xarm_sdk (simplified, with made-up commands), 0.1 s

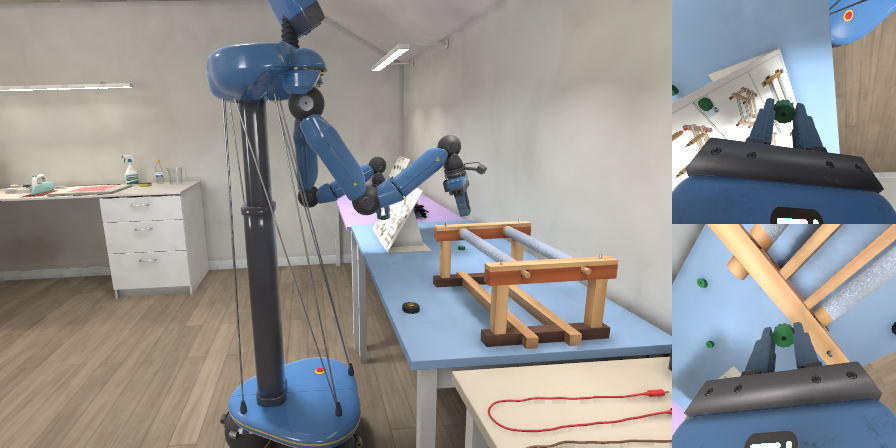R 596 -223 1071, 27 0 -96, -49 -86 -14, 28. L 389 199 972, 12 6 -99, -88 47 -8, 28. Base. Camera 92 -1612 1371, 5 97 -23, 100 -6 -3
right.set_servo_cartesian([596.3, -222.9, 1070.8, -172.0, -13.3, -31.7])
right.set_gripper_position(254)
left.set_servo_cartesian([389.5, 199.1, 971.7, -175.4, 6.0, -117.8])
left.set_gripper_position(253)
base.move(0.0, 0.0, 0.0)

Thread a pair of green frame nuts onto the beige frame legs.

right.set_servo_cartesian([602.4, -275.0, 1076.1, -171.7, -13.2, -36.8])
right.set_gripper_position(2)
left.set_servo_cartesian([408.3, 148.1, 974.0, -173.6, 5.0, -113.4])
left.set_gripper_position(0)
